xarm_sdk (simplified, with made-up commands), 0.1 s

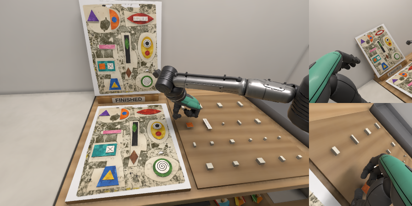R 582 -208 40, 1 1 -100, 27 -96 0, 12, tips 17 28 106, 17 66 108, 7 43 74, -10 40 66, -21 39 60. L 355 363 303, 49 -45 -75, -72 26 -64, 96, tips 15 12 123, 21 -106 124, 4 -106 125, -13 -107 122, -28 -104 102. Base. Head -9 26. Camera 165 -14 424, 80 -14 -58, -15 -99 3
right.set_servo_cartesian([582.4, -207.8, 40.1, -179.8, -0.5, 15.5])
right.set_gripper_position(103)
right.move_thumb(17.4, 27.7, 106.5)
right.move_index(17.4, 65.7, 107.5)
right.move_middle(6.6, 43.0, 73.8)
right.move_ring(-9.7, 40.0, 66.1)
right.move_little(-21.1, 39.4, 59.9)
left.set_servo_cartesian([355.3, 362.5, 303.4, -139.5, -11.3, -119.4])
left.set_gripper_position(850)
left.move_thumb(15.1, 12.0, 123.1)
left.move_index(21.1, -105.7, 124.2)
left.move_middle(4.0, -106.2, 125.3)
left.move_ring(-12.5, -106.9, 121.5)
left.move_little(-28.1, -104.4, 102.2)
base.move(0.0, 0.0, 0.0)
head.move(-8.9, 26.0)

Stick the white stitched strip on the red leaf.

right.set_servo_cartesian([565.6, -257.7, 38.8, -179.6, 0.0, 7.0])
right.move_thumb(17.1, 27.9, 106.4)
right.move_index(17.3, 65.7, 107.4)
right.move_middle(6.6, 43.2, 73.4)
right.move_little(-20.8, 39.4, 60.0)
